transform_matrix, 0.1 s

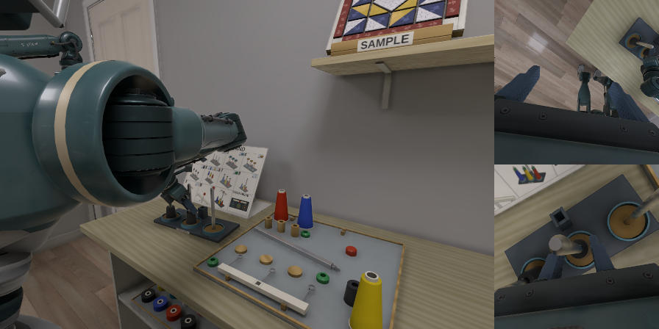R 528 -67 876, 44 -35 -83, -63 -78 0, 40. L 494 308 1231, 0 0 -100, 0 -100 0, 110. Base. Camera -224 -430 1217, 96 20 -22, 20 -98 -1
right matrix: 0.644 -0.628 0.438 0.528 -0.521 -0.779 -0.350 -0.067 0.561 -0.003 -0.828 0.876; gripper: 0.040
left matrix: 1.000 0.001 0.000 0.494 0.001 -1.000 0.000 0.308 0.000 0.000 -1.000 1.231; gripper: 0.110
base: 0.000 0.000 0.000

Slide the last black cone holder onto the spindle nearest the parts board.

right matrix: 0.643 -0.627 0.439 0.528 -0.521 -0.779 -0.350 -0.067 0.561 -0.004 -0.828 0.885
